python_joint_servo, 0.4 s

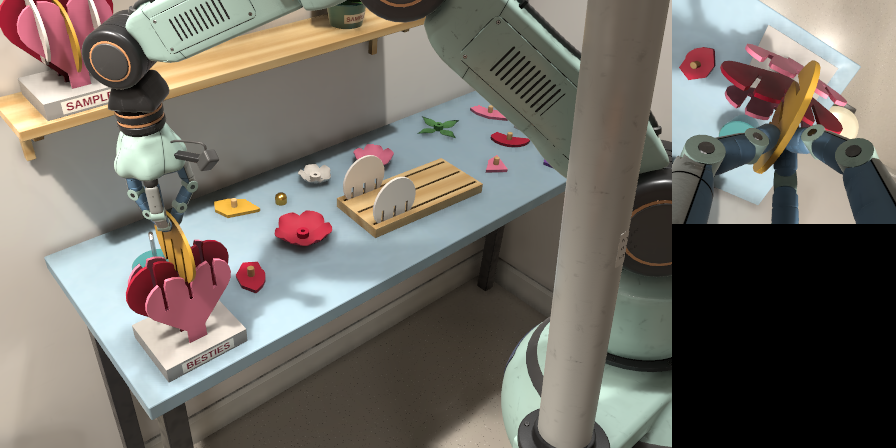R joints -38 39 71 -7 66 -48, 469 356 999, -2 -5 -100, 2 100 -5, 1, tips 0 -12 146, 6 4 145, -5 4 146. Torso joints 286. Base. Camera -262 655 1545, 62 -52 -59, -64 -77 1
arm.servo_j([-0.657, 0.685, 1.246, -0.116, 1.159, -0.844])
arm.gripper.move(0.001)
arm.move_thumb(0.000, -0.012, 0.146)
arm.move_index(0.006, 0.004, 0.145)
arm.move_middle(-0.005, 0.004, 0.146)
torso.move(0.286)
base.move(0.000, 0.000, 0.000)

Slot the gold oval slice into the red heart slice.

arm.servo_j([-0.654, 0.707, 1.263, -0.118, 1.120, -0.842])
arm.gripper.move(0.000)
arm.move_thumb(0.000, 0.002, 0.140)
arm.move_index(-0.008, -0.005, 0.135)
arm.move_middle(0.009, -0.005, 0.136)
